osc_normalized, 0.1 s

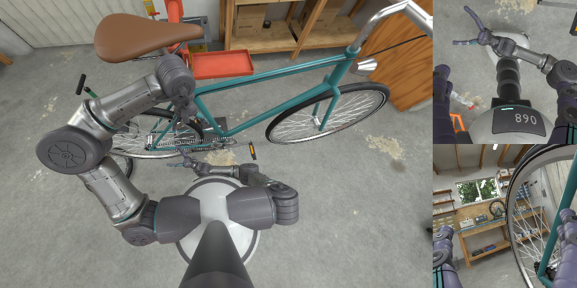R 274 166 919, 41 79 46, 91 -35 -21, 83, tips 0 -50 96, 8 49 97, -8 49 97. L 268 43 1187, 0 0 -100, 0 -100 0, 83, tips 0 50 96, 8 -49 97, -8 -49 97. Camera 38 -7 1563, 39 -5 -92, -12 -99 0

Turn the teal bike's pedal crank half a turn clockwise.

[0.001, 0.000, -0.069, 0.000, 0.000, 0.000, -1.00, 0.000, 0.000, 0.000, 0.000, 0.000, 0.000, 0.000, 0.000, 0.000, 0.002, -0.001, -0.068, 0.000, 0.000, 0.000, -1.00, 0.000, 0.000, 0.000, 0.000, 0.000, 0.000, 0.000, 0.000, 0.000]
